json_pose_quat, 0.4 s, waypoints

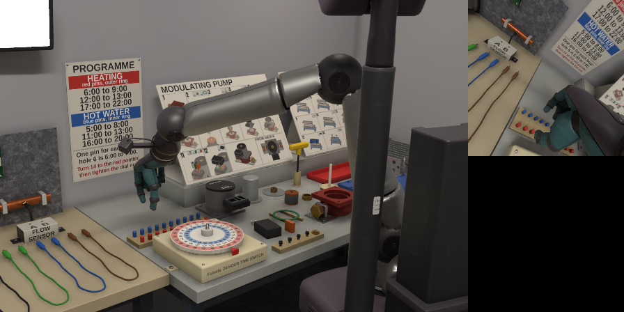R 398 444 109, 0 -1 -100, 97 24 0, 22, tips 15 21 124, 15 73 126, 6 44 74, -10 41 66, -21 39 59. Base. Camera -823 703 585, 89 -35 -28, -36 -93 1
{"arm": {"position": [0.398, 0.444, 0.109], "rotation": [0.004, 0.618, 0.786, -0.003], "gripper": 0.022, "thumb": [0.015, 0.021, 0.124], "index": [0.015, 0.073, 0.126], "middle": [0.006, 0.044, 0.074], "ring": [-0.010, 0.041, 0.066], "little": [-0.021, 0.039, 0.059]}, "base": [0.000, 0.000, 0.000]}

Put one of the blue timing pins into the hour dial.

{"arm": {"position": [0.423, 0.471, 0.082], "rotation": [0.003, 0.481, 0.877, -0.001], "gripper": 0.023, "ring": [-0.010, 0.040, 0.065]}}
